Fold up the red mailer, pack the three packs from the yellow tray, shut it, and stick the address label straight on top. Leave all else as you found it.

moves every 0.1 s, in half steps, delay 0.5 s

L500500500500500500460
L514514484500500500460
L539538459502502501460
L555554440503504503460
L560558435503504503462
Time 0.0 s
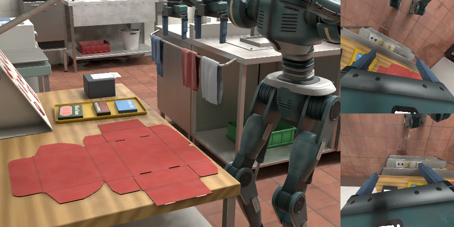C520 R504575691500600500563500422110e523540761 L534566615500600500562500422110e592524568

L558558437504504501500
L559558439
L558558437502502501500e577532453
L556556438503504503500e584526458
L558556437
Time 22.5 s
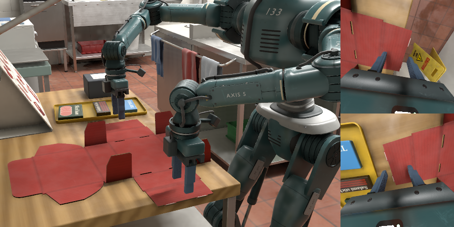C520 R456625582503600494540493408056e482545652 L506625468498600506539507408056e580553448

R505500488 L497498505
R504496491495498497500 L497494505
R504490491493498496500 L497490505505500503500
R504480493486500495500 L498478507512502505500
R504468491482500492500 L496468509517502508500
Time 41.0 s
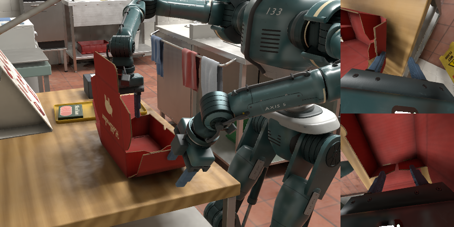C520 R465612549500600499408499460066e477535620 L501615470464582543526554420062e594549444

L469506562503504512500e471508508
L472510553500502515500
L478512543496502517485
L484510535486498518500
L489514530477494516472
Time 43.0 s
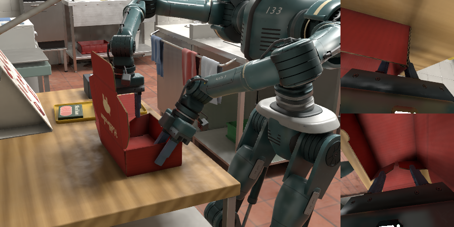C520 R465612549499600499408499460066e477535620 L489624501446582480539503408031e562549457

L500500492498498499490
L500500492498498499490
L500502492498498499490
R499514502 L498504494498500499490
L497502497498500499491
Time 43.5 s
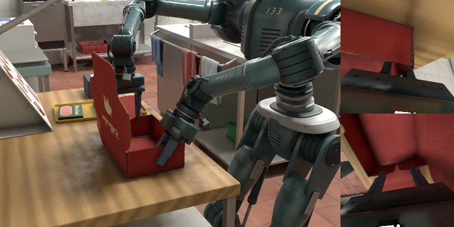C520 R465612549499600499408499460066e477535620 L490623498447582478541501409025e563548457

hold
L496502501498500499496
hold
hold
hold
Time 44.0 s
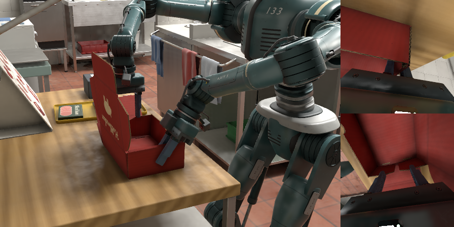C520 R466612549499600499408499460066e477535620 L491623497447582478541502409013e563548456

L497518503
L497532505
L497546505
R499510502 L497550505
R499486502 L497542505
R499456502500496500484 L497540503501500498505
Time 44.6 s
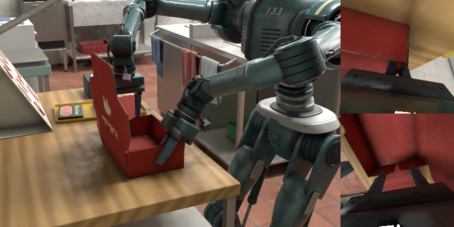C520 R465612549499600499408499460066e477535620 L491623497447582477541500409010e563548456

R490432509493476506500 L497538503
R485430521488452509500 L496534501499498502500
R478438535487440512500e510474572
R473448546487438512500e515480583
R469462558487438512500
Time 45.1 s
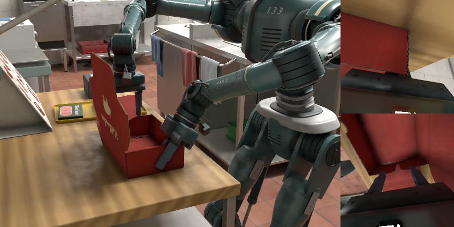C520 R466611550500600500408500460067e477535620 L491626497447582476541500409010e563550457

R469476564485440512500 L496530499
R468488566485440512500 L494520500e488508509
R466500567487438514500 L494508500
R465514565487438514500 L494506500
R469524564487438514500 L496506499
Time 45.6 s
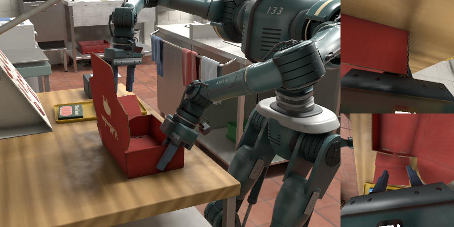C520 R462593557493599488432486428050e480528636 L491627498449583479540501408015e563550457

R473538556485438512500
R477552545485438512500
R484564525487440514500
R490566509487446514500
R494546502492464508500
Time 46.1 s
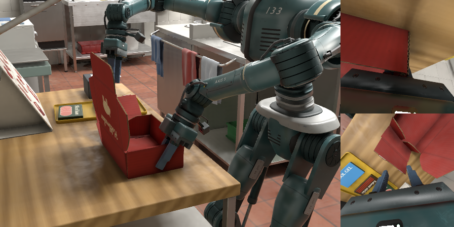C520 R453591576493595468489468406050e487534660 L490627498449583478540501409015e562549457

R496520501497484505500
R499504498
hold
hold
R514534476486498493503e494510493
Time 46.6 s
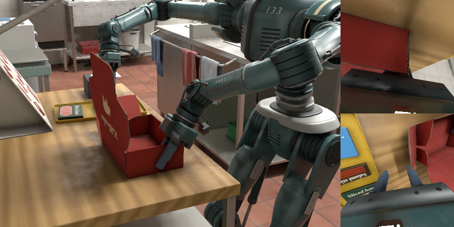C520 R449606585502589455541458419050e492544669 L490626498448582477541500409015e562549457

R529560451474494488512
R531540442482496492500
R525498444492500500500
R526484442497498505500
R523484445500498506513
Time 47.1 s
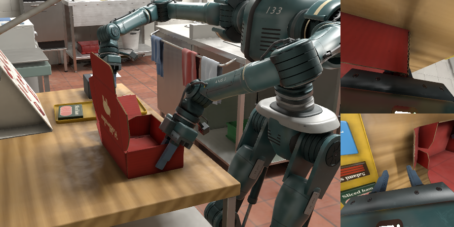C520 R449607584503589454545457421050e492545668 L490626498448582477541500409015e562549457

R518482448493500506500
R520488443489500505514e486494477
R523498438489498505500
R525504436489496505500
R523510445488498509500
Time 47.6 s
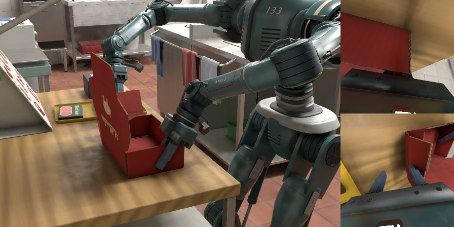C520 R456612570507582444545447428067e489548664 L490626498448582477541500409015e562549457

R519510454489498513485
R518512464495502522500
R516516473501506529477
R512522482512508530500
R510530491520512528485
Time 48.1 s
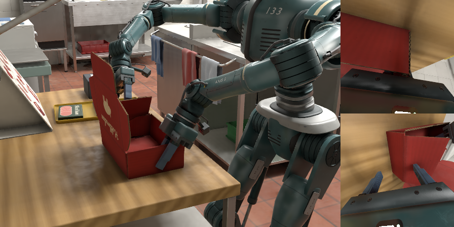C520 R462610554504577437549443434085e485547658 L491626497448582477541500409015e562549457

R505536497524518527500
R500538500525520526497
R499538502525520525500
R499538504526522522500e485518436
R500530506528522520500e486506429
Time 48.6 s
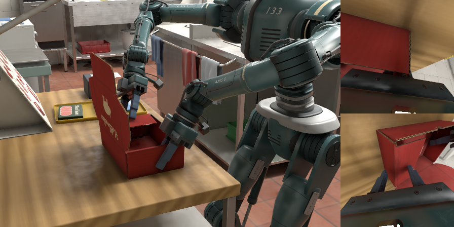C520 R466613547487576436557453433056e483546652 L490626498448582477541500409015e562549457

R498516509525522518491
R495504514520516513500
R493498514514510507488
R493496514
R493496512502502501500
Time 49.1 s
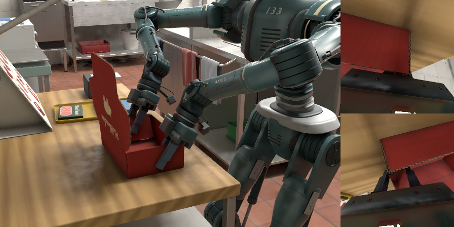C520 R468622546457581460550485415044e479551639 L490626498448582477541500409015e562549457

hold
hold
R493502504502502501490
R493502504502502501490
R495504503502500501490
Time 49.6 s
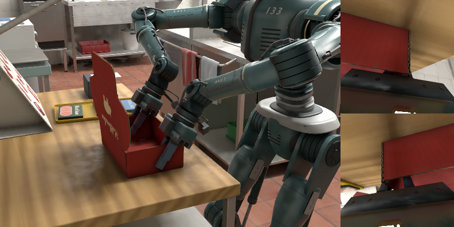C520 R467623549448582475542499409026e477551630 L490626498448582477541500409015e562549457

R497502503502500501490
R498502501
R499502498502500499497
hold
hold
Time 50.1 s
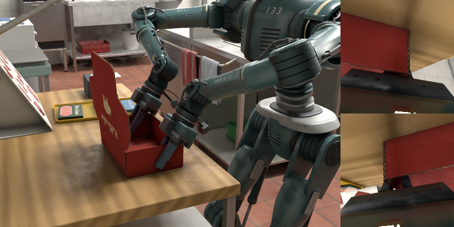C520 R467622550447581475541499409019e477551631 L490626498448582476541500409015e562549458

R501516496
R503532495
R503544497502500499497
R503548497
R503546497
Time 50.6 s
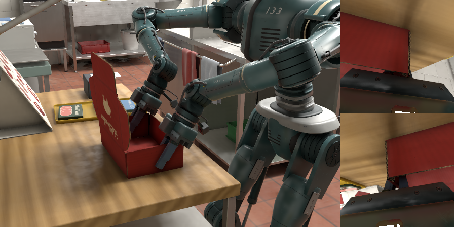C520 R466622550447581476541500409010e477551631 L490626498448582477541500409015e562549458

R503542497501500496516 L499510498498500501511
hold
hold
L498510499501502502500
hold
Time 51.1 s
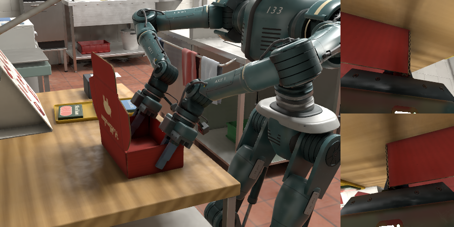C520 R466625550446581476541501409010e477553630 L490626498448582476541500409015e562549458

L499510496
hold
hold
R498532499
hold
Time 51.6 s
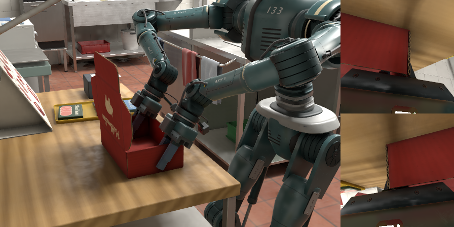C520 R466625550447581476542500409013e477553630 L490626498448582477541500409026e562549458

R498528499
R496512499e499504490
R496490499e499492490
R495462497
R495434495
R498420499
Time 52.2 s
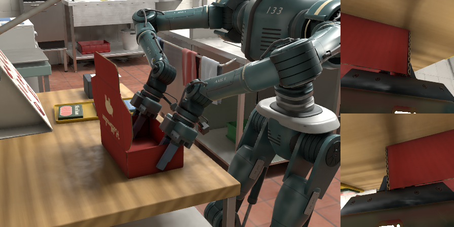C520 R467626550450583476543499410026e477553631 L490626498448582477541500409026e562549458

R498420499502502499474e502452506 L499508496
R495450497513502488500 L499504496
R490484494523504477500 L497494497
R490500492528506472500 L497468497
R492500494530506472500 L498438499
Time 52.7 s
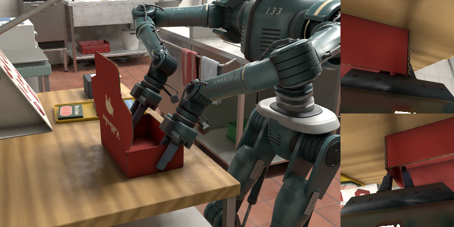C520 R467616550448582476542500409026e477549631 L490626498448582477541500409026e562549457

R492500494530506472500e498496469 L500418500e513450493
R493502496528506472500e502498444 L500420500499500498474e509446496
R497514497518504483500 L494450500500498484500
R499528498 L491484496502496467500
R501538502 L489500499504494460500
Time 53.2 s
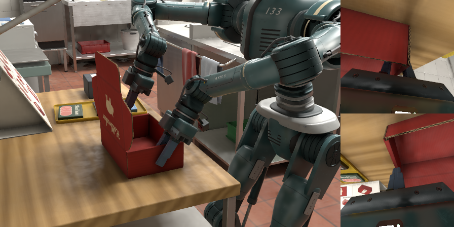C520 R465608549462592493539509408000e477540627 L490622497448582477541500409026e562548457

R498536501 L489500499504494460500
R498534501 L489502497502494458500
R499530502 L489506497502494460500
R499516502 L489516499502496475500
R499496502 L496530499
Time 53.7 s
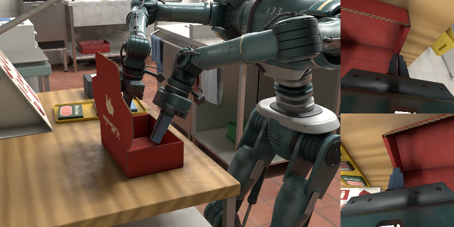C520 R464611548476597509538517409000e477541616 L489609497462589476542494409000e562537458

R498472501 L499538498
R498452501 L500534500e495514503
R498466501500500500500 L500534500e497508503
hold
R495502497
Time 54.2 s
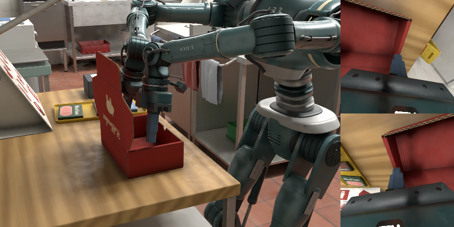C520 R464611548476597509538518409000e477541616 L487610497491597477543483411000e551537467

hold
hold
hold
R495504497
R493506496
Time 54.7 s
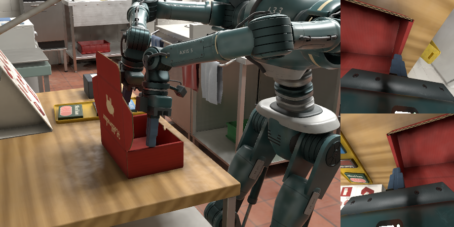C520 R464604548476597509538518409000e477538617 L487612497491597476543482411000e550538468

hold
hold
R498502499
hold
R492500518501492498540e500490523 L501524498
R484498558502472493540e500490570 L501508498
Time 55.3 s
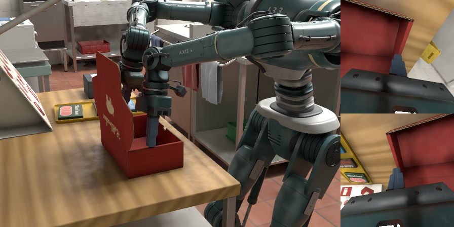C520 R464604548476597509538518409000e477538617 L487612497491597476543482411000e550538468

R476496591502458491540e504492602 L502486499
R473496602504452491540 L500462500
R468494601504450491540 L505450495502506506540
R461496597504452491540 L517464485504516515540
R452498593504452491540 L524478479504522524540
R444500587504450491540 L525480477503524528540
R437502583504450491540e521504548 L522478474503526528540
